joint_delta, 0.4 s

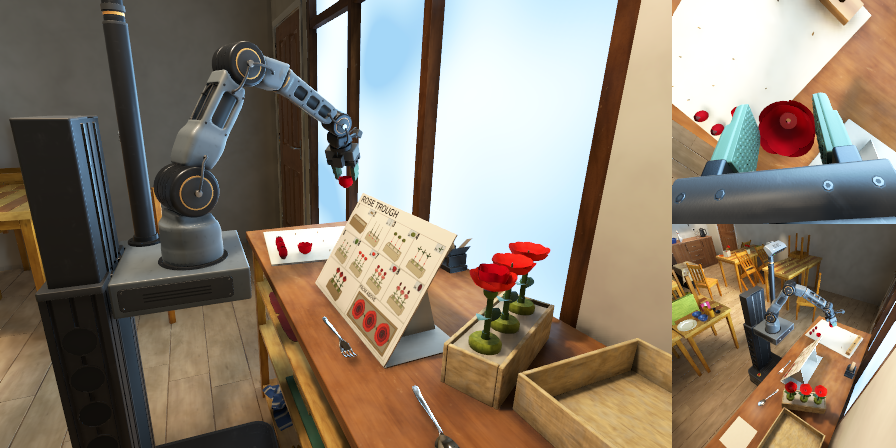R joints -23 23 97 18 37 145, 546 247 293, 31 33 -89, 73 -69 0, 49. Torso joints 577. Base. Camera 91 -939 500, 32 90 -28, 94 -33 0

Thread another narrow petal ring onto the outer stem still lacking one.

R585469459502580475490
